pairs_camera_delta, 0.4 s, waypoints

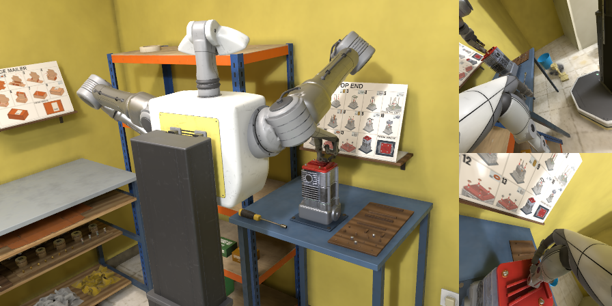R 377 31 1667, 14 97 22, 99 -16 6, 0, tips 18 41 123, 22 60 124, 7 47 70, -11 45 63. L -136 178 1747, 8 95 31, -93 -4 36, 74, tips 9 10 133, 16 -112 134, 6 -47 81, -11 -43 72. Base. Camera 817, -8 -95 -31

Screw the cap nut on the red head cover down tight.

R: position x=-1 y=+1 z=+3 rotation rx=+2.7 ry=+20.5 rz=+4.4 thumb thumb_x=+3 thumb_y=+21 thumb_z=-11 index index_x=+1 index_y=-18 index_z=-11 middle middle_x=+0 middle_y=+0 middle_z=-1 ring ring_x=+0 ring_y=+1 ring_z=-1 | L: position x=+0 y=+0 z=+1 grip=+1 thumb thumb_x=+0 thumb_y=+0 thumb_z=+0 index index_x=+0 index_y=+0 index_z=+0 middle middle_x=+0 middle_y=+0 middle_z=+0 ring ring_x=+0 ring_y=+0 ring_z=+0 | base forward=+0 left=+0 turn_left=+0.0
